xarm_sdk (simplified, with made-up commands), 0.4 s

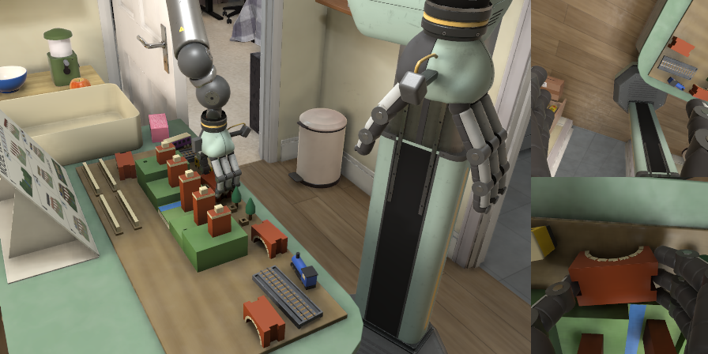R 306 -341 49, 0 0 -100, 21 98 0, 67, tips 0 -46 145, 23 41 147, 0 39 147, -23 41 147. L 562 253 444, 0 0 -100, 0 -100 0, 126, tips 0 76 145, 23 -74 147, 0 -74 147, -23 -74 147. Base. Camera 1055 432 729, -66 -54 -53, -65 76 2
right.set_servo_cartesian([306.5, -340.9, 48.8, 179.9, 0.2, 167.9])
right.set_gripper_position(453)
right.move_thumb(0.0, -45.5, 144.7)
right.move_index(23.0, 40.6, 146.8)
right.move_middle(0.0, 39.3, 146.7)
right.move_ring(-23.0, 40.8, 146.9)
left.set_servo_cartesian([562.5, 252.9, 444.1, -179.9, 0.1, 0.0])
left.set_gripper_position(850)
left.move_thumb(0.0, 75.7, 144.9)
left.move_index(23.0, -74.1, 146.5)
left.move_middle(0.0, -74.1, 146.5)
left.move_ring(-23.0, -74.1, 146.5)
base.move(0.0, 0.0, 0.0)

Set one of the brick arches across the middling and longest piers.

right.set_servo_cartesian([306.4, -341.0, 48.8, 179.9, 0.2, 167.9])
right.set_gripper_position(317)
right.move_thumb(0.0, -33.6, 143.8)
right.move_index(23.0, 36.2, 146.2)
right.move_middle(0.0, 31.3, 146.3)
right.move_ring(-23.0, 35.4, 146.2)
left.set_servo_cartesian([562.6, 252.8, 444.1, -180.0, 0.1, 0.0])
base.move(0.2, -0.1, 0.0)
